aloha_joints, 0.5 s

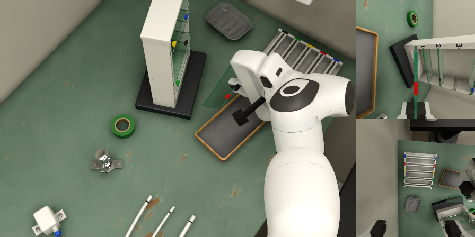R joints -11 -30 -2 133 -1 77 -13, 440 -457 325, 0 0 -100, 0 100 0, 80. L joints 52 33 13 93 -81 59 20, 506 -239 147, 85 5 -52, 52 -5 85, 4. Camera 275 304 1170, 26 -35 -90, -84 -54 -4
[0.900, 0.584, 0.230, 1.623, -1.412, 1.022, 0.352, 0.04, -0.201, -0.529, -0.040, 2.323, -0.020, 1.347, -0.231, 1.00]

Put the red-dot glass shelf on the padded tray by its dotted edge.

[0.696, 0.503, 0.368, 1.806, -1.194, 0.750, 0.127, 0.00, -0.201, -0.529, -0.040, 2.324, -0.021, 1.347, -0.231, 1.00]
